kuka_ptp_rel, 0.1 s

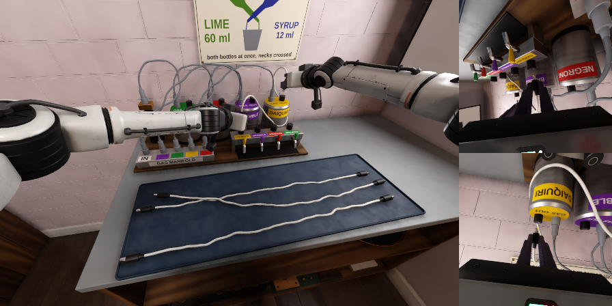R joints 101 33 -110 52 73 -24 36, 843 -319 236, 91 4 -41, -5 100 0, 16. L joints 96 4 -111 66 36 -28 78, 729 -114 157, 79 -46 -41, 51 86 0, 16. Torso joints 312. Base. Camera 155 -9 471, 76 -8 -65, -11 -99 0

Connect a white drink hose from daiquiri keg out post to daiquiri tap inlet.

R: PTP_REL {A1 -0.37, A2 -0.19, A3 0.07, A4 -0.48, A5 0.15, A6 0.28, A7 -0.27}
R: GRIP(0.0)
L: PTP_REL {A1 -0.42, A2 0.20, A3 0.23, A4 0.43, A5 -0.87, A6 -0.32, A7 0.43}
L: GRIP(0.2)
